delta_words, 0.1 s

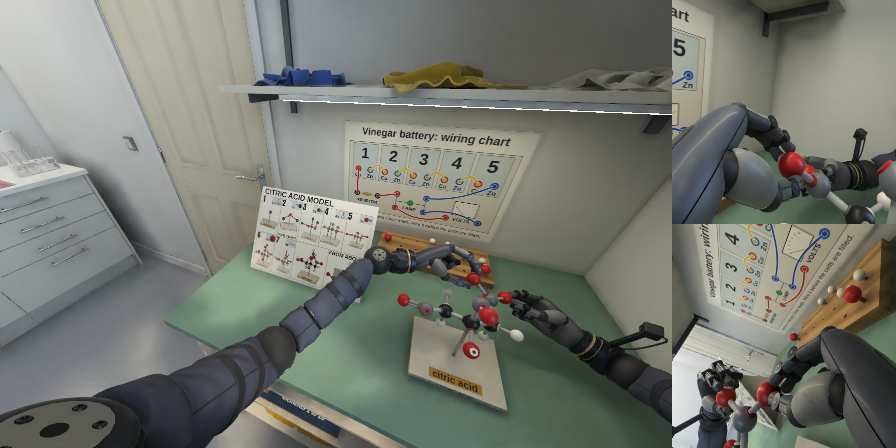R 437 459 356, -96 -24 17, 15 10 98, 4, tips 15 37 124, 23 56 126, 6 56 125, -10 40 66, -21 39 60. L 322 404 382, 78 44 -45, -63 58 -52, 23, tips 16 -29 125, 23 -67 125, 6 -66 125, -10 -43 56, -22 -42 51. Base. Head 22 33. Camera 590, 0 55 84, 100 0 0

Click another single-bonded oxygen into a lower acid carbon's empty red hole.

R left 5 up 2 away 1 tipaway 0 open 1t500500500i500499500m500500500r500500500l500500499 L right 1 down 3 near 4 tipaway 0 close 17t504468487i498516495m499515493r500500500l501500501 B500500500 E499500
